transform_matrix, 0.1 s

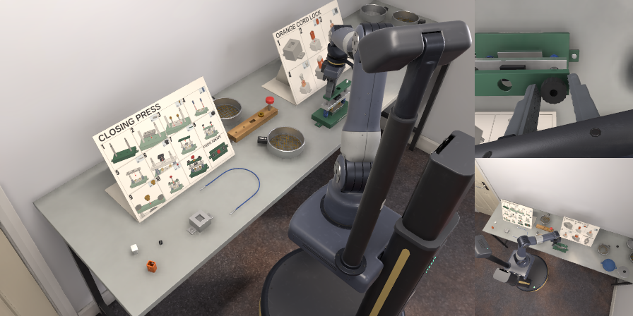R 369 -304 142, 1 -1 -100, -29 96 -1, 35. Base. Camera -281 839 1060, 50 -50 -71, -71 -71 0
matrix: -0.956 -0.293 0.006 0.369 -0.293 0.956 -0.005 -0.304 -0.004 -0.007 -1.000 0.142; gripper: 0.035
base: 0.000 0.000 0.000

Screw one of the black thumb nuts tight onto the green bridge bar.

matrix: -0.715 -0.699 0.007 0.370 -0.699 0.715 -0.001 -0.304 -0.004 -0.006 -1.000 0.143
